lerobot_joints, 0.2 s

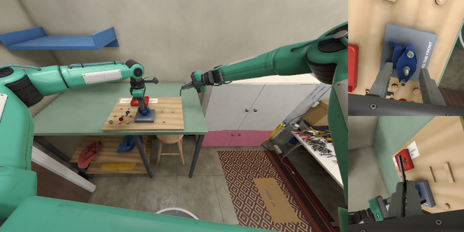R joints 117 11 -146 71 -141 -38 -15, 761 20 177, 21 84 -50, -11 -48 -87, 4. L joints 102 42 -105 91 99 -83 -34, 645 249 110, 0 0 -100, -99 -15 0, 42. Torso joints 581. Camera 138 10 536, 71 8 -70, 11 -99 0
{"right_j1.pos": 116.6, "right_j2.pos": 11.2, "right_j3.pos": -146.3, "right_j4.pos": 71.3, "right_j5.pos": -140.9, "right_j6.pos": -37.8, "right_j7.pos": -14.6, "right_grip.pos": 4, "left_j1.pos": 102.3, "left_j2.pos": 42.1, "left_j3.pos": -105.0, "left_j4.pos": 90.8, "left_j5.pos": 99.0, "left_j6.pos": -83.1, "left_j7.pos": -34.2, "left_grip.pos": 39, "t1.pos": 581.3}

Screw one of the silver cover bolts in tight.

{"right_j1.pos": 116.7, "right_j2.pos": 11.2, "right_j3.pos": -146.4, "right_j4.pos": 71.2, "right_j5.pos": -140.9, "right_j6.pos": -37.8, "right_j7.pos": -14.5, "right_grip.pos": 0, "left_j1.pos": 104.4, "left_j2.pos": 41.8, "left_j3.pos": -106.6, "left_j4.pos": 90.7, "left_j5.pos": 100.7, "left_j6.pos": -82.9, "left_j7.pos": -16.6, "left_grip.pos": 39, "t1.pos": 580.8}
